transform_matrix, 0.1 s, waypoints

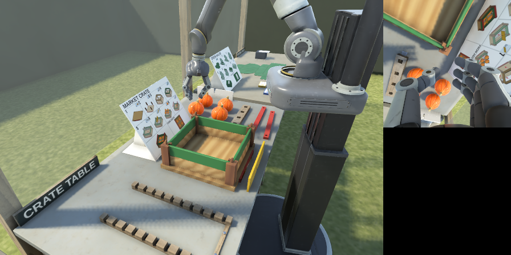R 490 -160 225, 8 2 -100, 98 18 9, 30, tips 0 -28 176, 30 25 178, 0 25 178, -30 26 178. Base. Camera 288 934 677, 18 -84 -51, -98 -19 -2
matrix: -0.178 0.980 0.084 0.490 0.984 0.177 0.020 -0.160 0.005 0.086 -0.996 0.225; gripper: 0.030; thumb: 0.000 -0.028 0.176; index: 0.030 0.025 0.178; middle: 0.000 0.025 0.178; ring: -0.030 0.026 0.178
base: 0.000 0.000 0.000

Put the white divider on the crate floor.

matrix: -0.263 0.962 0.073 0.479 0.965 0.262 0.025 -0.193 0.005 0.077 -0.997 0.222; index: 0.030 0.026 0.178
